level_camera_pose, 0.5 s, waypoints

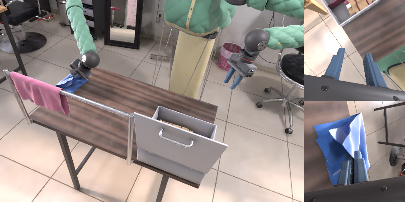R -375 823 1013, -60 77 22, -72 -64 27, 3. L 403 582 752, -18 98 -8, -40 0 91, 36. Camera 1653, 7 69 72, 100 -10 0
R406706503440577522428436527003 L601645438482598492460500591036

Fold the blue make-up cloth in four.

R407707503437574523430433526004
